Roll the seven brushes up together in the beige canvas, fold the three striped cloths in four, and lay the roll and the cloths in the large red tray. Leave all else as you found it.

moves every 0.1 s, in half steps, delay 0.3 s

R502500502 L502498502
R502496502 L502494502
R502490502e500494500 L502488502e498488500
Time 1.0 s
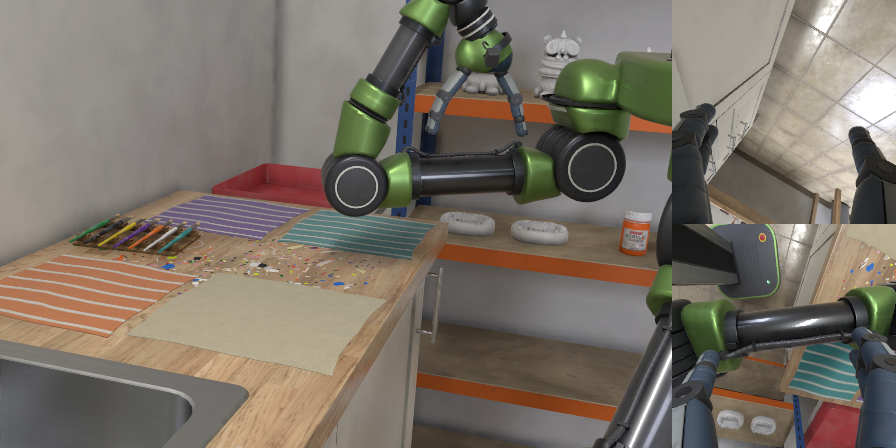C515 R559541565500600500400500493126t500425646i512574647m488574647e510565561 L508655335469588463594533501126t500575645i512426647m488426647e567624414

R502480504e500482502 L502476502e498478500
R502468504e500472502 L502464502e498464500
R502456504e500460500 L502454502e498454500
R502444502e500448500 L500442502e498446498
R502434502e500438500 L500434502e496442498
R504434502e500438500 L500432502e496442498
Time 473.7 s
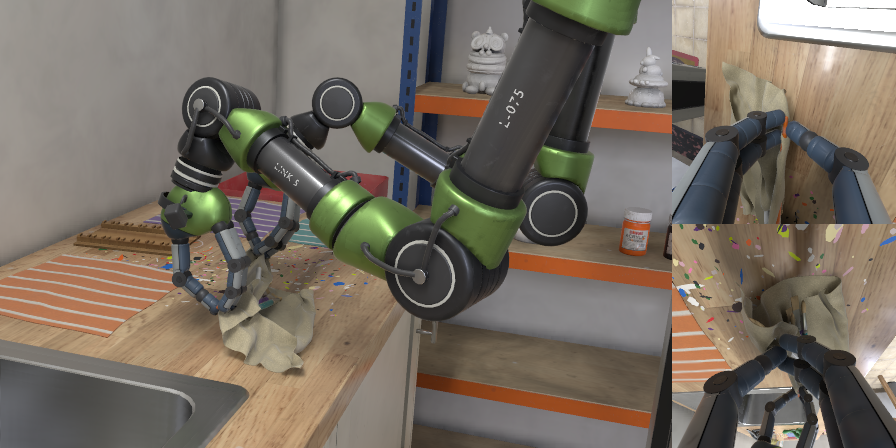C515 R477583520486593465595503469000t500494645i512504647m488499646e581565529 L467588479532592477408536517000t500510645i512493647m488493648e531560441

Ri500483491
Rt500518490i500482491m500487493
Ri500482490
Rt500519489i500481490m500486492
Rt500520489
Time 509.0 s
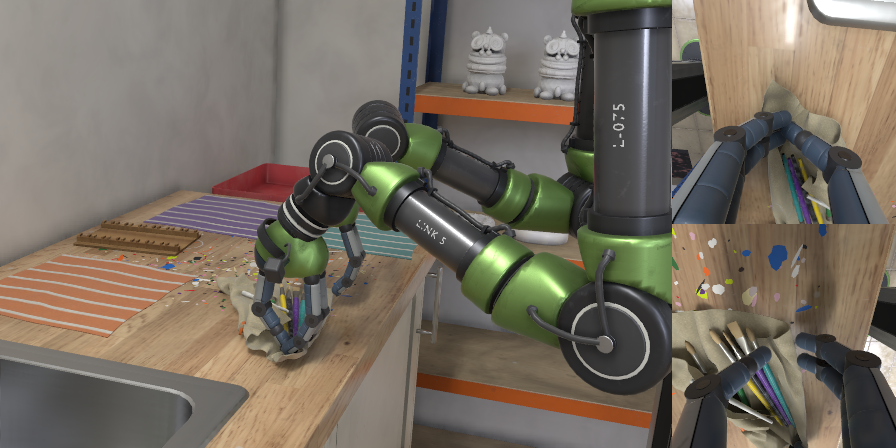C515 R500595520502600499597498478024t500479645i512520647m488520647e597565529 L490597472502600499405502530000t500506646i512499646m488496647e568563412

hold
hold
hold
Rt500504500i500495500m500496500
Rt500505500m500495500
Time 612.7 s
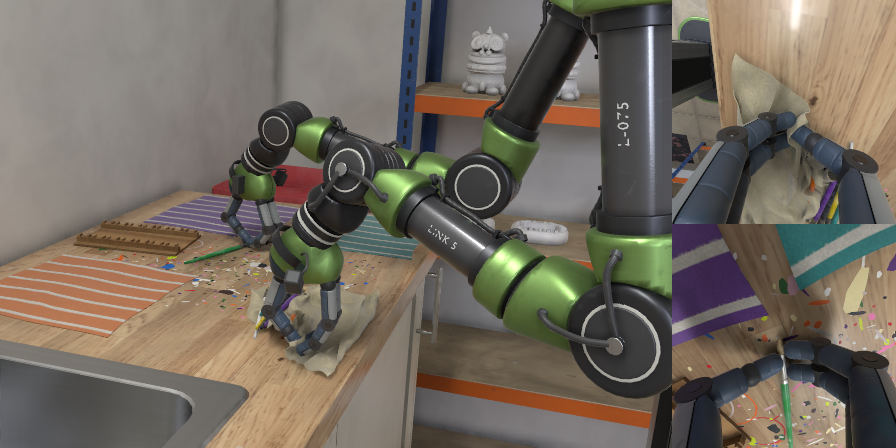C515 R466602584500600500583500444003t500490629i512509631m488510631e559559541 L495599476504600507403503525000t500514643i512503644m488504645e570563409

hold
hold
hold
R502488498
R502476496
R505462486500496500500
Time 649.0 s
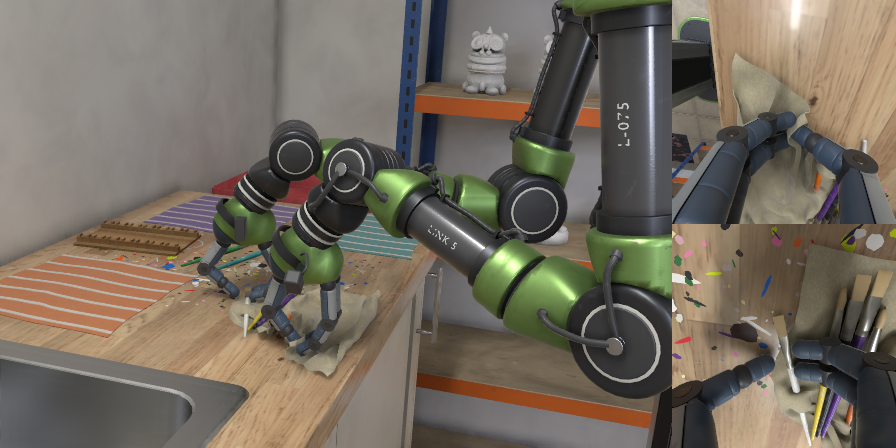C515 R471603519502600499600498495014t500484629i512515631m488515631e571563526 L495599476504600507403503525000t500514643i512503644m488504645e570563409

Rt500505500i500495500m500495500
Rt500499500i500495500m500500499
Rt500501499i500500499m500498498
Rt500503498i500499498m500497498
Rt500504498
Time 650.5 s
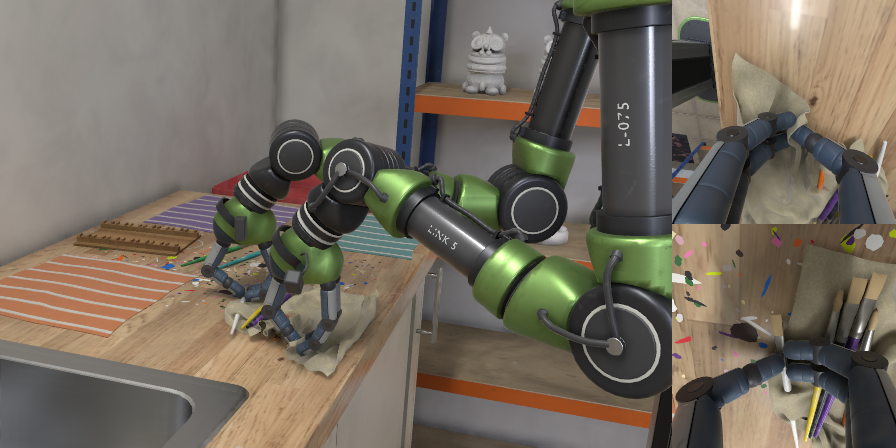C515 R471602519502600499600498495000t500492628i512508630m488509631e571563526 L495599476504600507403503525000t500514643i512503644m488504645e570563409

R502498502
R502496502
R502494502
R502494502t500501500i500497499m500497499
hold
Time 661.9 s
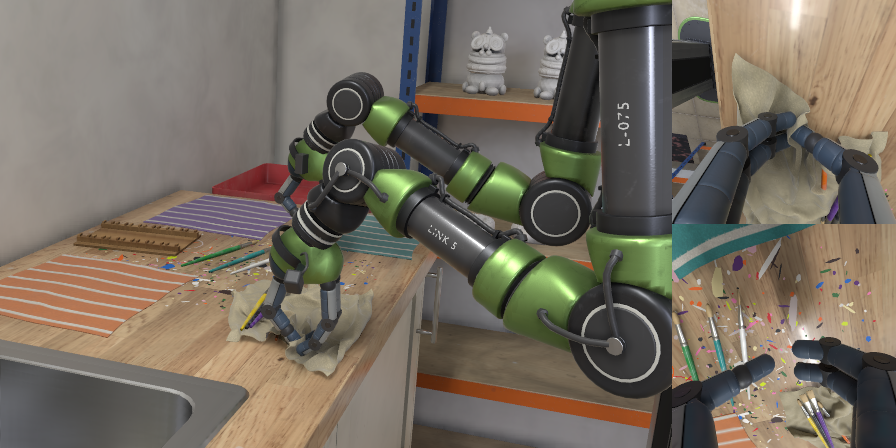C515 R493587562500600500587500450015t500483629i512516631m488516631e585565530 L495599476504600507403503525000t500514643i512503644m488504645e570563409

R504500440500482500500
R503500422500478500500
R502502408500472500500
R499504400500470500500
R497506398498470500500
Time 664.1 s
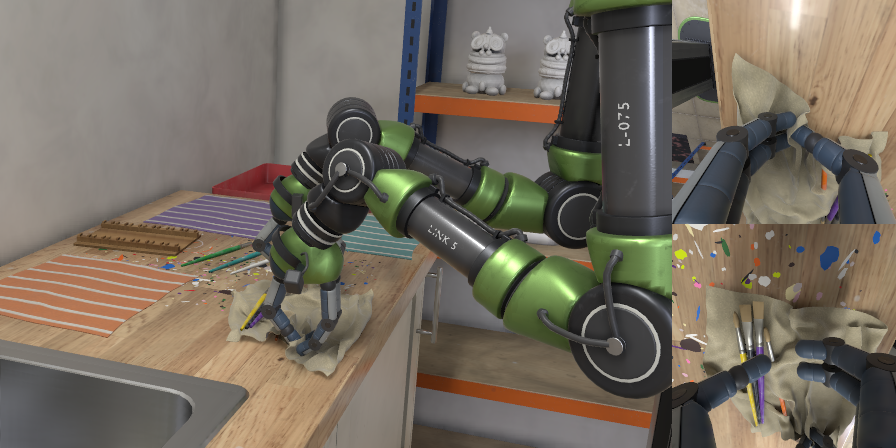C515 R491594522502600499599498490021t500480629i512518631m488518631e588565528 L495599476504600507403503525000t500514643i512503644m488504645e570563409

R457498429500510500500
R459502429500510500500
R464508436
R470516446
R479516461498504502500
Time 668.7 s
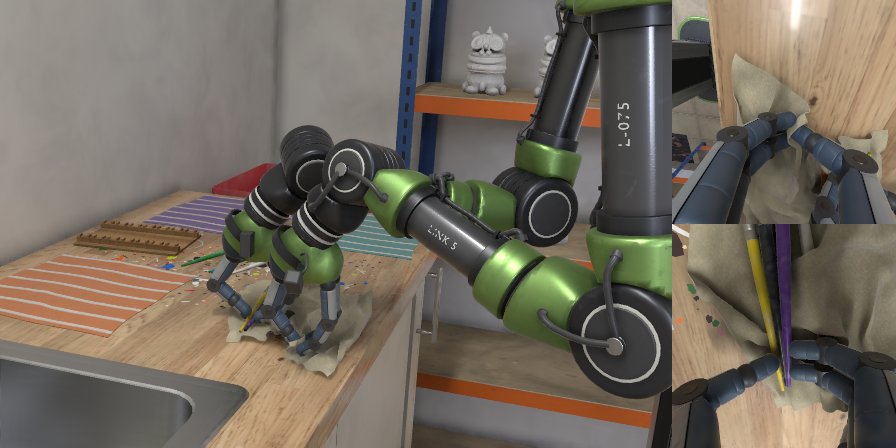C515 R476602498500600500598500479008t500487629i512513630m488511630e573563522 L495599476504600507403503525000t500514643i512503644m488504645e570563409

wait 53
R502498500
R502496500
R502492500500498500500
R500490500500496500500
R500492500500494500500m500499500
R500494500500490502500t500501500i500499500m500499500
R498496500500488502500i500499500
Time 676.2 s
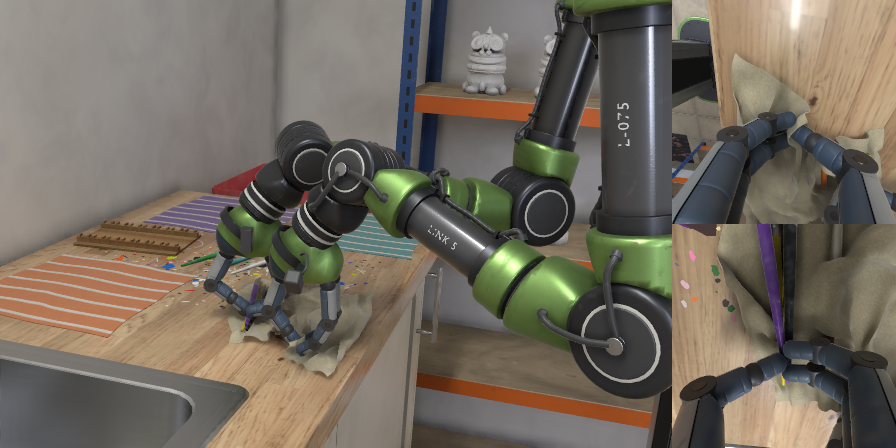C515 R474600498500600500600500497000t500493629i512508631m488505630e572563523 L495599476504600507403503525000t500514643i512503644m488504645e570563409

R500504500500502500500
hold
hold
hold
hold
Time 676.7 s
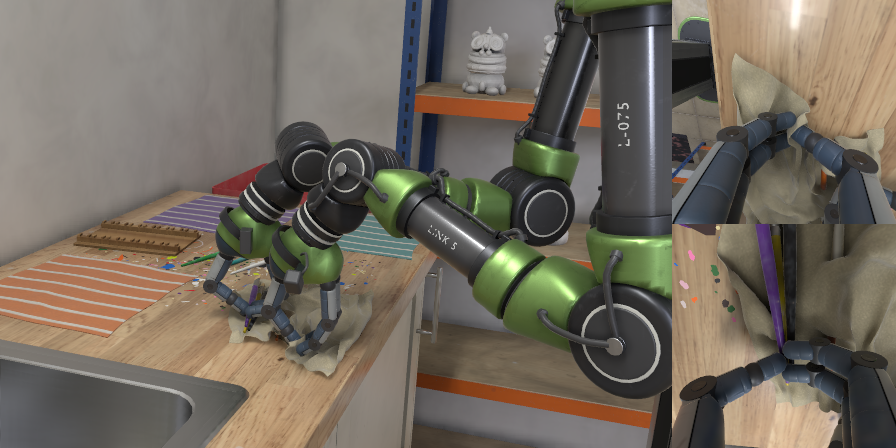C515 R474601498500600500600500496000t500493629i512508630m488505630e572563523 L495599476504600507403503525000t500514643i512503644m488504645e570563409

hold
Rt500501499i500498499
Rt500501500i500499500
Rt500499500i500501500m500501500
Rt500497500i500503500m500503500
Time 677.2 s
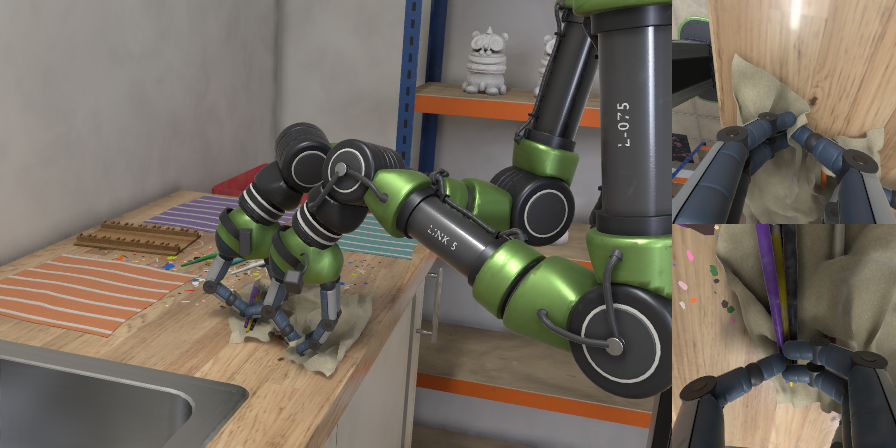C515 R474601498500600500600500496000t500493629i512508630m488505630e572563523 L495599476504600507403503525000t500514643i512503644m488504645e570563409

Rt500495500i500505500m500505500
Rt500491500i500509500m500510500
Rt500492500i500506500m500509501
hold
hold
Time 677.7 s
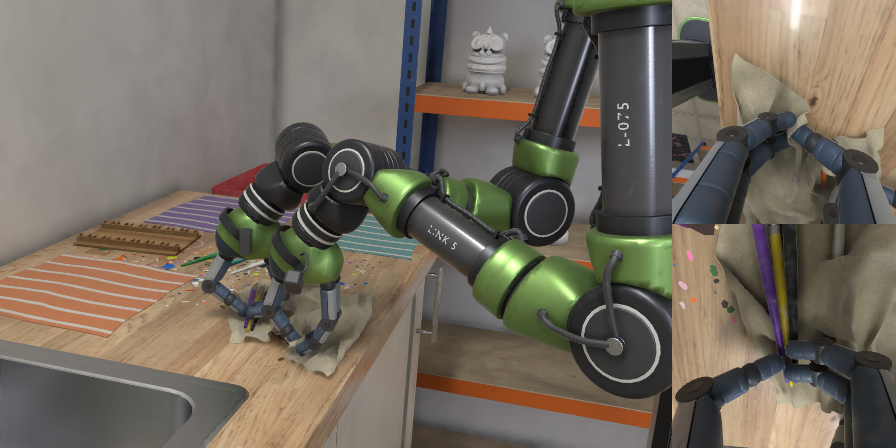C515 R474601498500600500600500496002t500490630i512511630m488508630e572563523 L495599476504600507403503525000t500514643i512503644m488504645e570563409

hold
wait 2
R502490500
R502480502
R509468511
R516464523500502500500
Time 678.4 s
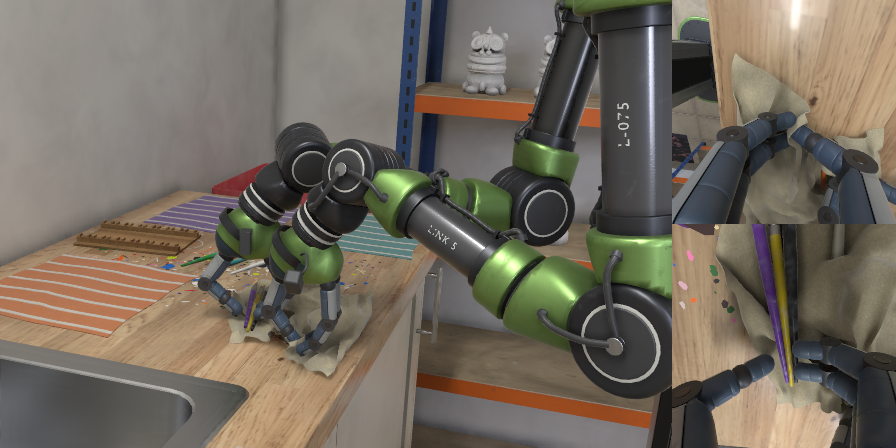C515 R474601498500600500600500496016t500483630i512516630m488516631e572563523 L495599476504600507403503525000t500514643i512503644m488504645e570563409

R525468538
R532476552500504498500
R536484562
R538490566500504498500
R536498566
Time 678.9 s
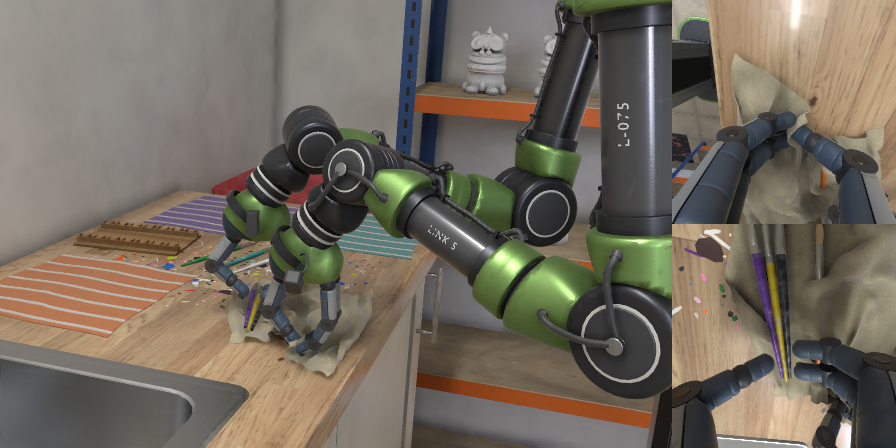C515 R477595502500600500600500495016t500483630i512516630m488516631e573563524 L495599476504600507403503525000t500514643i512503644m488504645e570563409

R536502566500504498500
R530510558
R525516550
R518514535
R514512523
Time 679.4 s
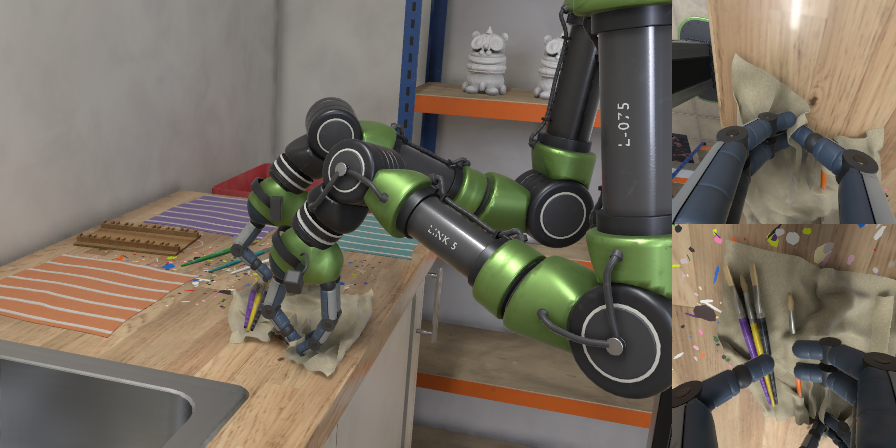C515 R484594516502600499600498493016t500483630i512516630m488516631e581565527 L495599476504600507403503525000t500514643i512503644m488504645e570563409

hold
R504504506
hold
hold
hold
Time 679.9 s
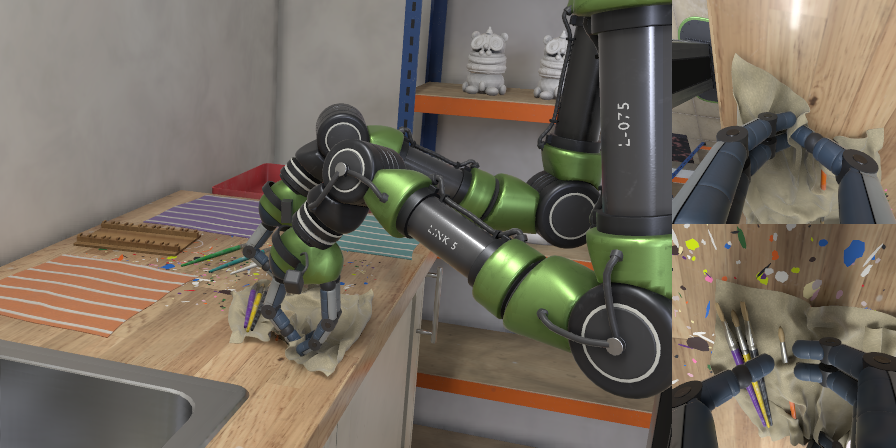C515 R487596522502600499600498492016t500483630i512516630m488516631e586565528 L495599476504600507403503525000t500514643i512503644m488504645e570563409

R502504498
R502508498t500503498i500498499m500498499
R500512498t500501500i500500501m500499500
R500514500t500502499i500499499
R500514500t500502499i500498499m500498499
R502514500t500500501i500499500m500500501
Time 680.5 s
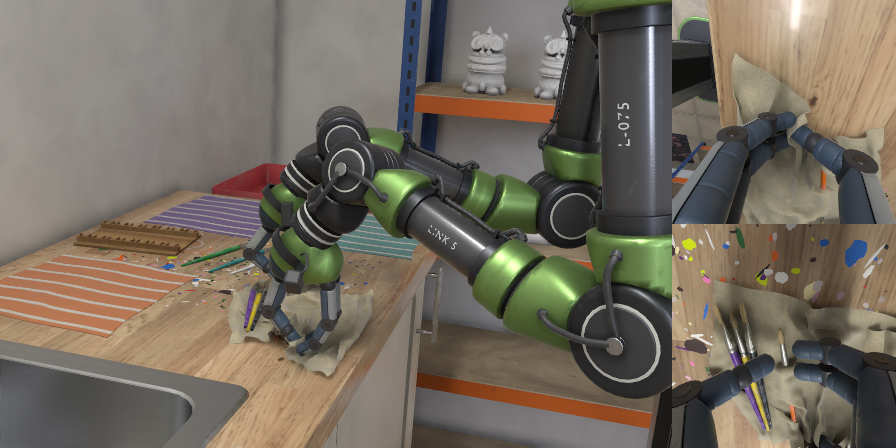C515 R487598522502600499600498492014t500484629i512515630m488515630e586565528 L495599476504600507403503525000t500514643i512503644m488504645e570563409

R502516500
R502516500t500499501m500501501
R502512500
R502508498
hold
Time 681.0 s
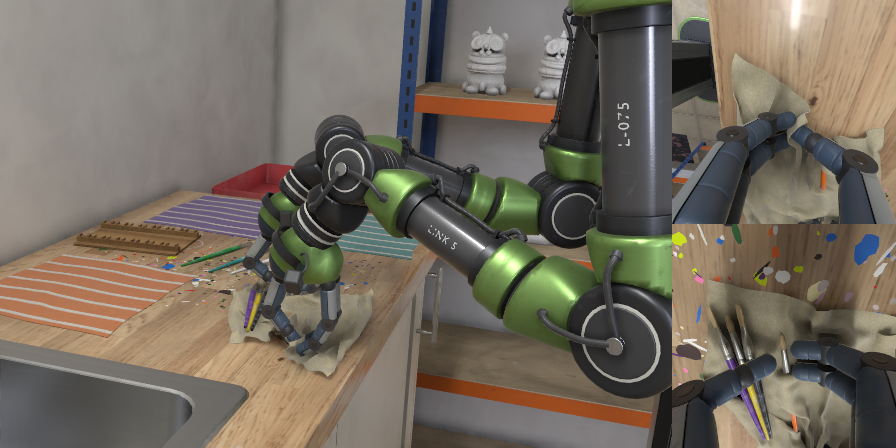C515 R486601522502600499600498492013t500484629i512514630m488515631e586565528 L495599476504600507403503525000t500514643i512503644m488504645e570563409

hold
R502500500
hold
hold
Rt500505500i500495500m500494499
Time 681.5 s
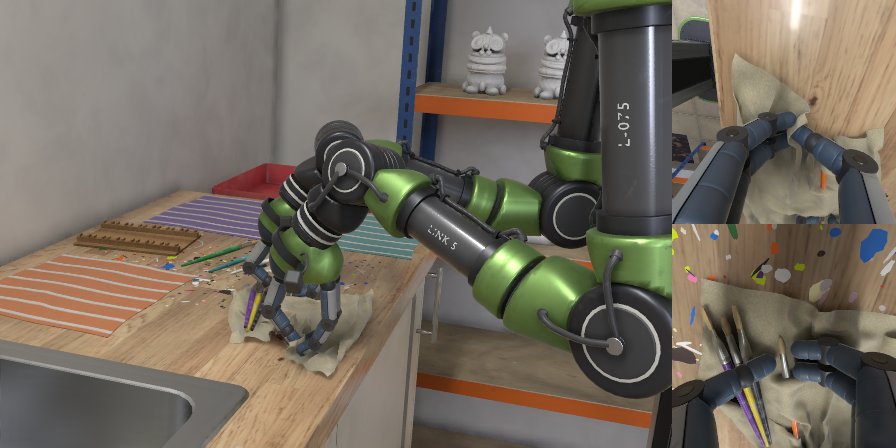C515 R487602522502600499600498492013t500484629i512514630m488515631e587565528 L495599476504600507403503525000t500514643i512503644m488504645e570563409

hold
Rt500505500i500495500m500495500
Rt500505500i500495500m500495500
Rt500505500i500495500m500495500
Rt500503500i500495500m500498500
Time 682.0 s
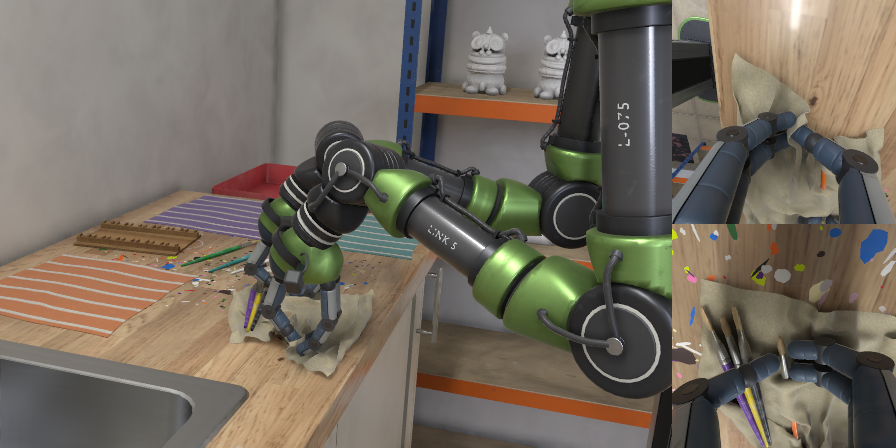C515 R487602522502600499600498492006t500488629i512511631m488511630e587565528 L495599476504600507403503525000t500514643i512503644m488504645e570563409

Rt500501499i500499499
Rt500503498i500497498m500496498
Rt500504497i500496497
hold
Rm500496498
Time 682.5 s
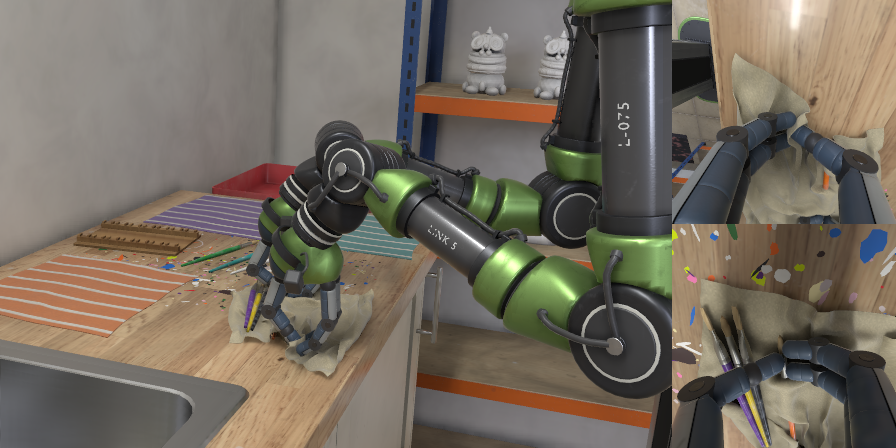C515 R487602522502600499600498492000t500491630i512507632m488508632e587565528 L495599476504600507403503525000t500514643i512503644m488504645e570563409

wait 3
R502498500
R502496502
R502494502
R502492502
hold
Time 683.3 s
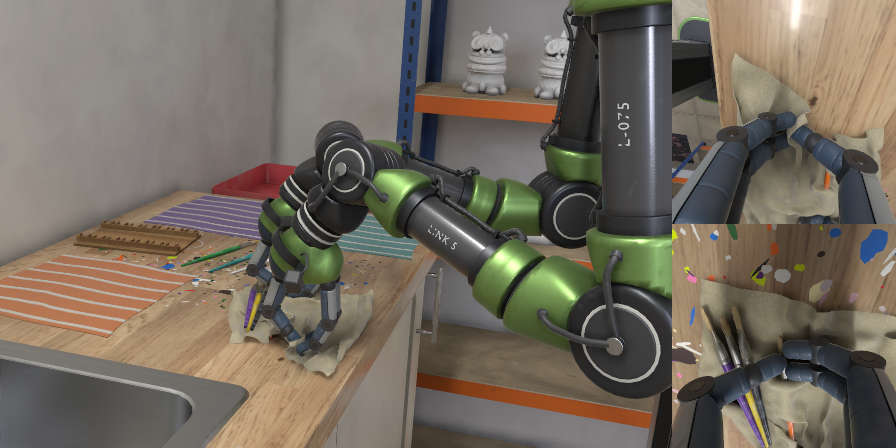C515 R487602522502600499600498492000t500493628i512507631m488508632e587565528 L495599476504600507403503525000t500514643i512503644m488504645e570563409

hold
hold
hold
hold
R502498504500502500500
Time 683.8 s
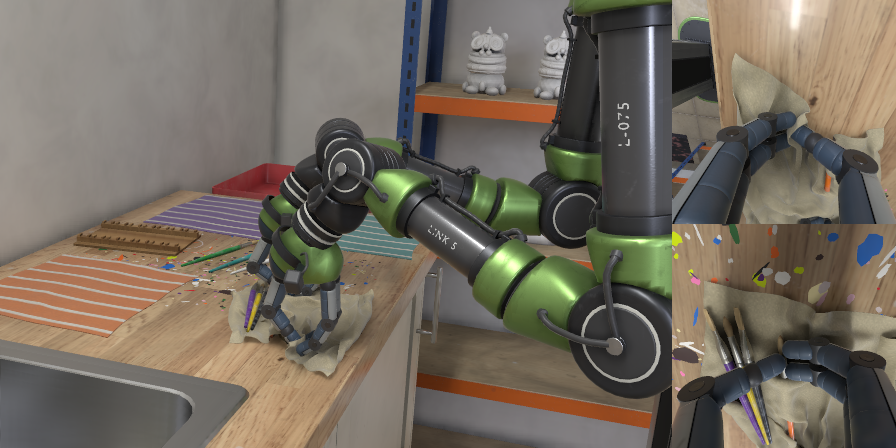C515 R487602522502600499600498492000t500493628i512507631m488508632e587565528 L495599476504600507403503525000t500514643i512503644m488504645e570563409

R505498508t500505498i500495497m500495497
R505498512500504500500t500506497m500494496
R507498514500506500500
R509498515
R509498517500506500500i500494496
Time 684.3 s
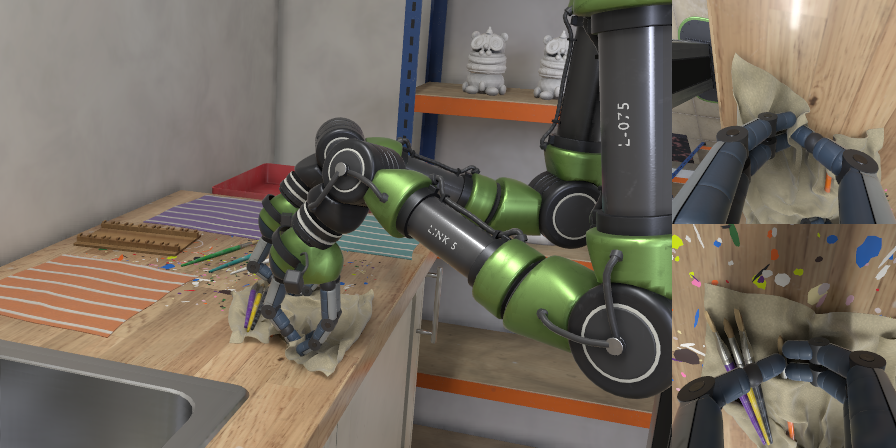C515 R487601523502600499600498491000t500493628i512507631m488508632e587565528 L495599476504600507403503525000t500514643i512503644m488504645e570563409

R509498517500506500500
R509498517500506500500
R509498517500506500500
R509498517500506500500
R507498518502506500500
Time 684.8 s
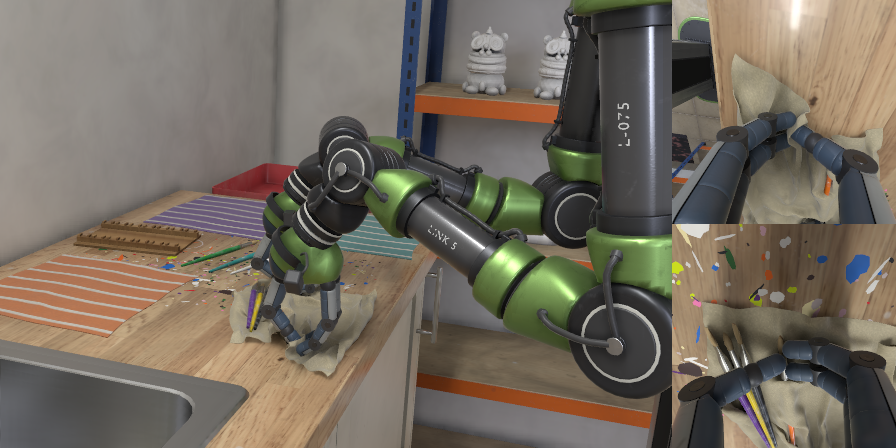C515 R488601526502600499599498488000t500493629i512507631m488508632e588565528 L495599476504600507403503525000t500514643i512503644m488504645e570563409

R507498518
R507498516500504500500
R507498514500504500500
hold
hold
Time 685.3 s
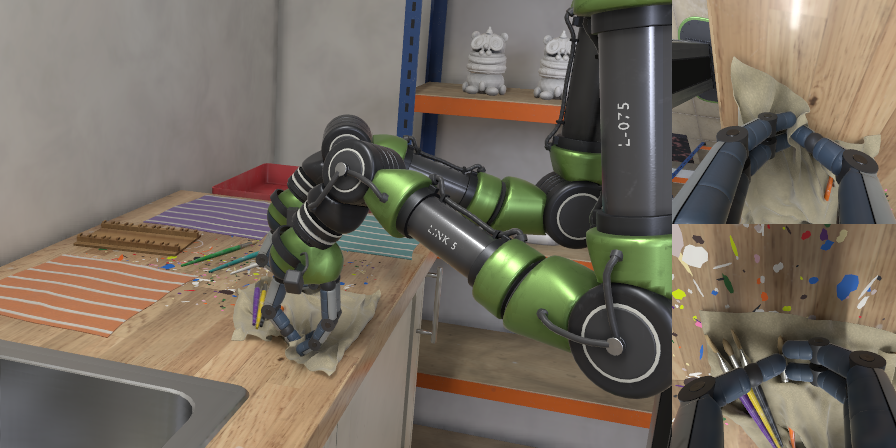C515 R489601529502600499599498484000t500493629i512507631m488508632e589565528 L495599476504600507403503525000t500514643i512503644m488504645e570563409

R502498502
hold
hold
hold
hold
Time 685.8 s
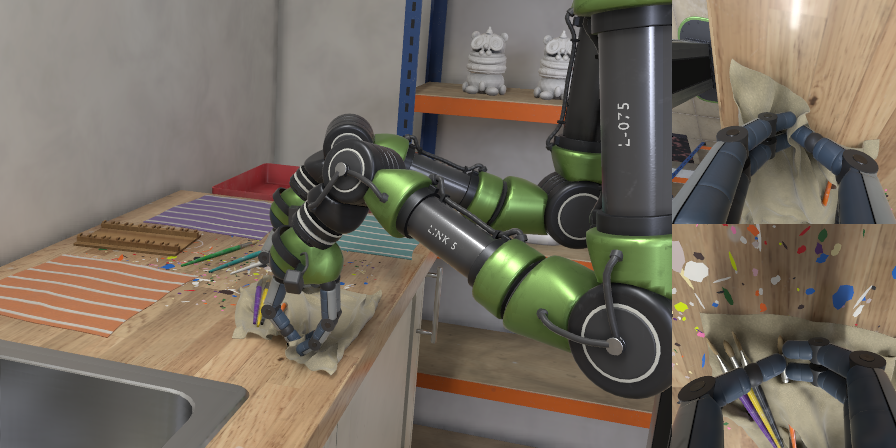C515 R490601531502600499598498482000t500493629i512507631m488508632e590565528 L495599476504600507403503525000t500514643i512503644m488504645e570563409

hold
hold
hold
hold
hold
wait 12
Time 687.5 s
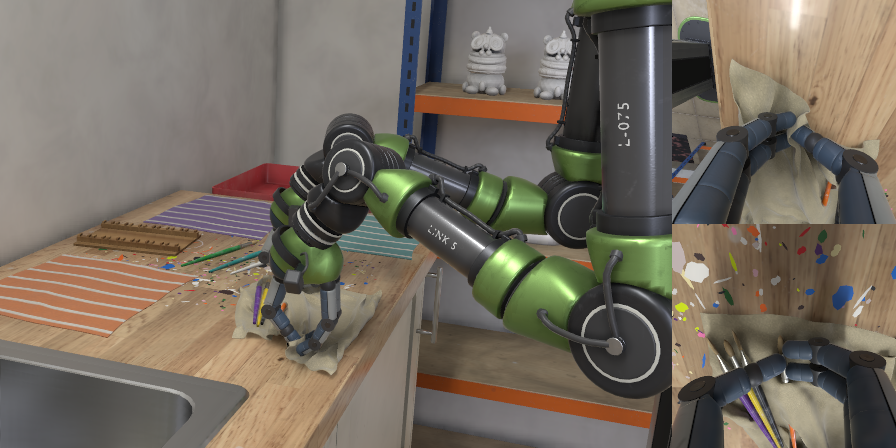C515 R490601531502600499598498482000t500493629i512507631m488508632e590565528 L495599476504600507403503525000t500514643i512503644m488504645e570563409

hold
hold
hold
hold
hold
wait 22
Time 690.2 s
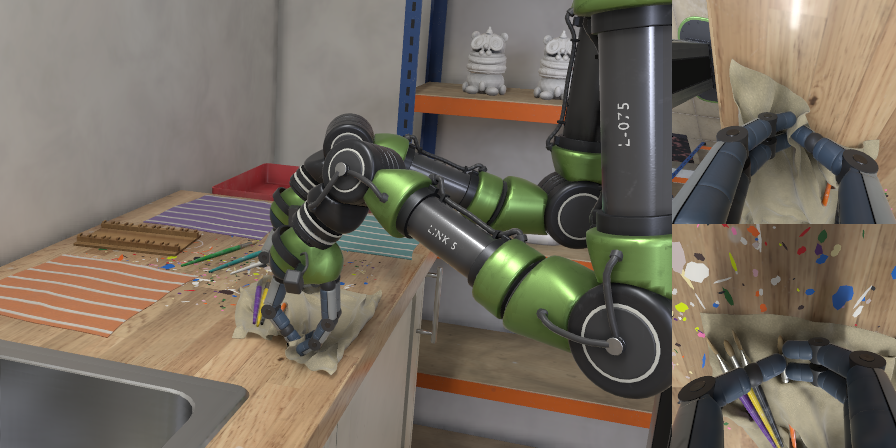C515 R490601531502600499598498482000t500493628i512507631m488508632e590565528 L495599476504600507403503525000t500514643i512503644m488504645e570563409

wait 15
R502498502500502500500
R504498506
hold
R505498508500502500500
R505498508500504500500
R505498508
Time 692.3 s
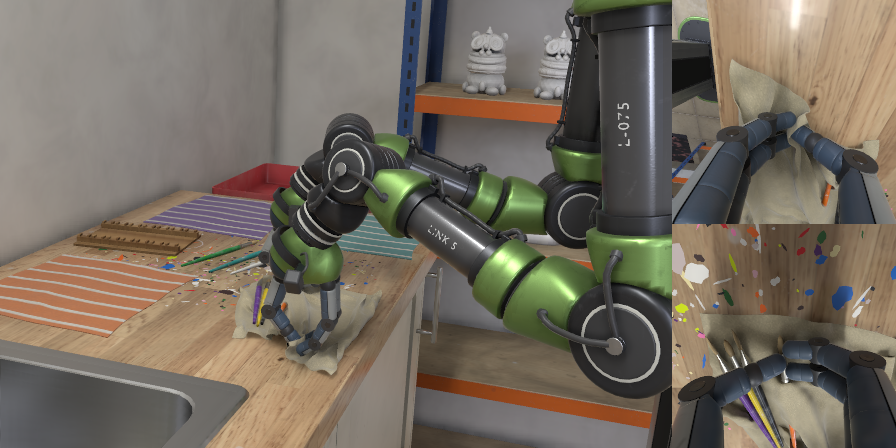C515 R490601532502600499598498482000t500493628i512507631m488508632e590565528 L495599476504600507403503525000t500514643i512503644m488504644e570563409

hold
hold
hold
hold
hold
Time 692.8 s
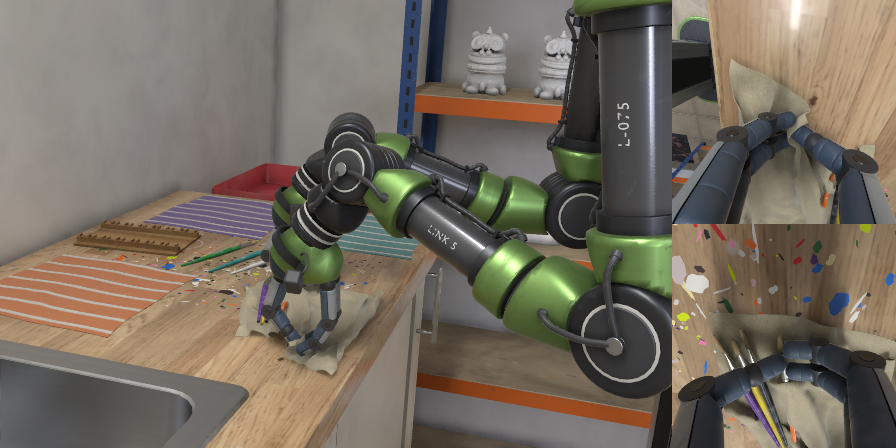C515 R491601533502600499598498480000t500493628i512507631m488508632e590565528 L495599476504600507403503525000t500514643i512503644m488504644e570563409

R502498502
R502498504500502502500
R504498506
R505500508
R505500508500502500500
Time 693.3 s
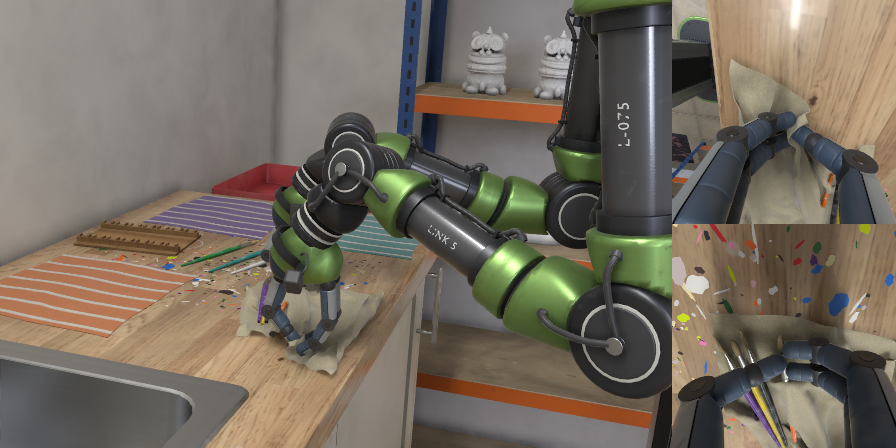C515 R491601533502600499598498480000t500493628i512507631m488508632e590565528 L495599476504600507403503525000t500514643i512503644m488504644e570563409

R505498508
hold
R502498502
hold
hold
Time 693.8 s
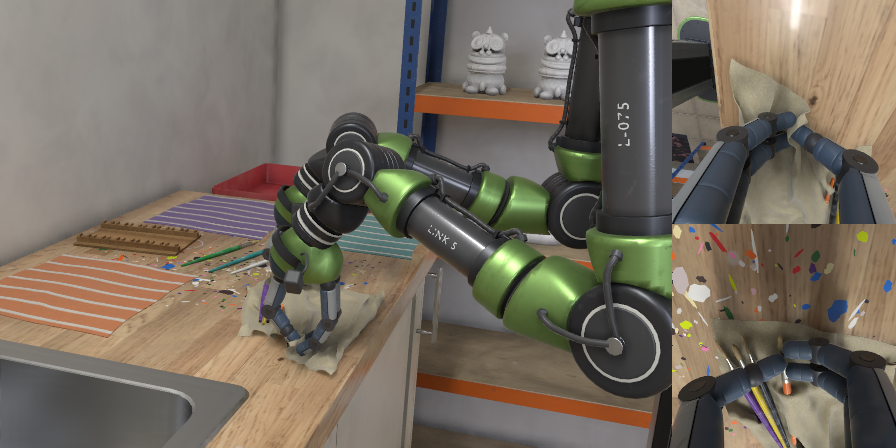C515 R491601535502600499598498479000t500493628i512507631m488508632e591565528 L495599476504600507403503525000t500514643i512503644m488504644e570563409

hold
hold
hold
hold
hold
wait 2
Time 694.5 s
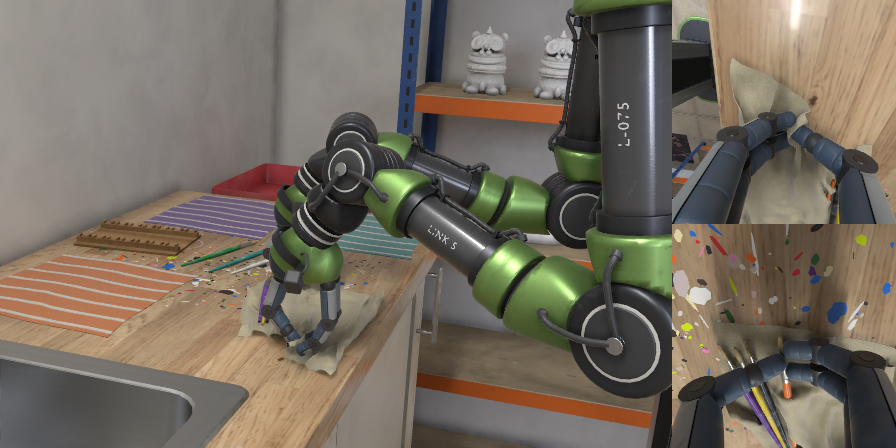C515 R491601535502600499598498479000t500493628i512507631m488508632e591565528 L495599476504600507403503525000t500514643i512503644m488504644e570563409

hold
hold
hold
hold
hold
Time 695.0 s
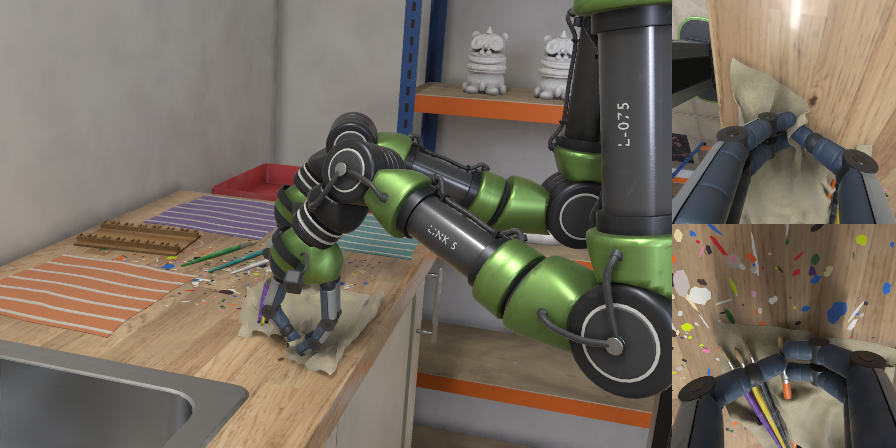C515 R491601535502600499598498479000t500493628i512507631m488508632e591565528 L495599476504600507403503525000t500514643i512503644m488504644e570563409

hold
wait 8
R504500504500502500500
R507500508500504500500
R509498513500506500500
R509498517500506500500
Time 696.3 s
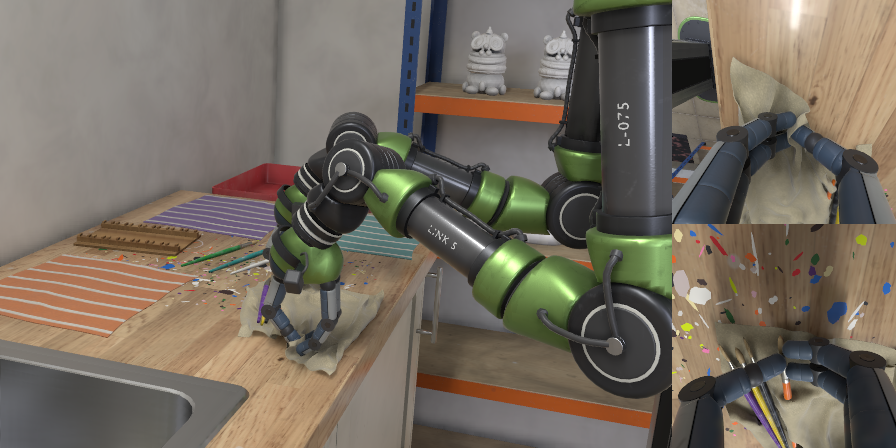C515 R491601535502600499598498479000t500493628i512507631m488508632e591565528 L495599476504600507403503525000t500514643i512503644m488504644e570563409

R511498519500506500500
R511500519500506500500
R513500519500508500500
R513500519500508500500
R513498517500508500500
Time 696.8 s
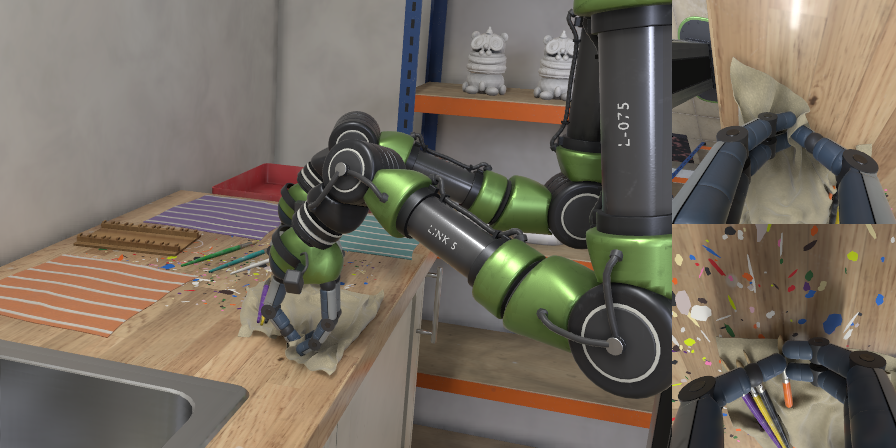C515 R492601538502600499597498475000t500493628i512507631m488508632e592565528 L495599476504600507403503525000t500514643i512503644m488504644e570563409

R513498517502506500500
R513498517502506500500
R513498519500506500500
R513498519500508500500
R515498517
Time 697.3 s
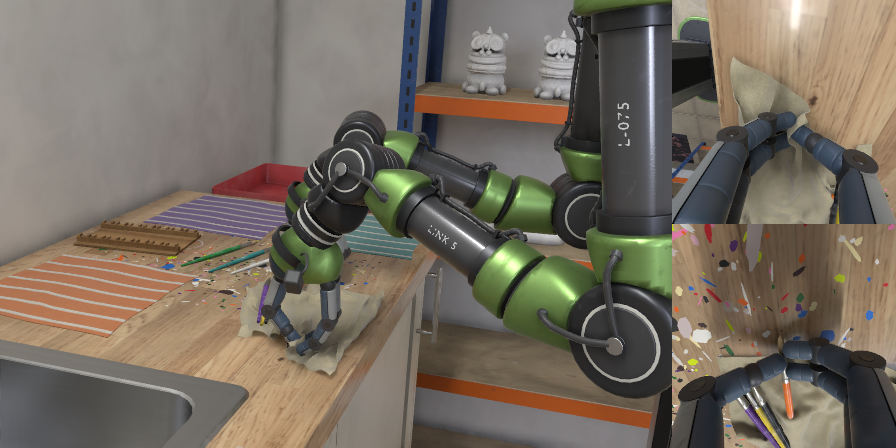C515 R495601542502600499595498470000t500493628i512507631m488508632e594565528 L495599476504600507403503525000t500514643i512503644m488504644e570563409

R513498515500506500500
R513498513500506500500
hold
hold
hold
